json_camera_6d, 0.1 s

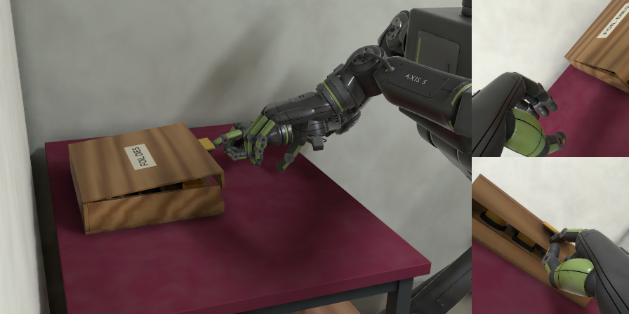R -21 15 1331, -67 74 4, -66 -57 -49, 0, tips 33 78 94, 29 111 121, 5 40 64, -10 38 59, -22 37 55. L 57 5 1014, -31 91 26, 95 29 11, 30, tips 15 -25 124, 21 -69 126, 4 -69 126, -13 -70 121, -28 -71 109. Base. Camera 546, 1 -93 -37
{"right": {"position": [-0.021, 0.015, 1.331], "rotation": [0.338, 0.358, -0.870, -0.656, -0.573, -0.491], "gripper": 0.000, "thumb": [0.033, 0.078, 0.094], "index": [0.029, 0.111, 0.121], "middle": [0.005, 0.040, 0.064], "ring": [-0.010, 0.038, 0.059], "little": [-0.022, 0.037, 0.055]}, "left": {"position": [0.057, 0.005, 1.014], "rotation": [-0.029, -0.286, 0.958, 0.951, 0.287, 0.114], "gripper": 0.030, "thumb": [0.015, -0.025, 0.124], "index": [0.021, -0.069, 0.126], "middle": [0.004, -0.069, 0.126], "ring": [-0.013, -0.070, 0.121], "little": [-0.028, -0.071, 0.109]}, "base": [0.000, 0.000, 0.000]}

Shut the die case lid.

{"right": {"position": [-0.023, 0.031, 1.337], "rotation": [0.336, 0.359, -0.871, -0.660, -0.570, -0.489], "gripper": 0.000, "thumb": [0.033, 0.078, 0.094], "index": [0.029, 0.112, 0.120], "middle": [0.005, 0.040, 0.064], "ring": [-0.010, 0.038, 0.059], "little": [-0.022, 0.037, 0.055]}, "left": {"position": [0.057, 0.005, 1.014], "rotation": [-0.029, -0.286, 0.958, 0.951, 0.287, 0.114], "gripper": 0.030, "thumb": [0.015, -0.024, 0.124], "index": [0.021, -0.069, 0.126], "middle": [0.004, -0.069, 0.126], "ring": [-0.013, -0.069, 0.121], "little": [-0.028, -0.071, 0.109]}, "base": [0.000, 0.000, 0.000]}
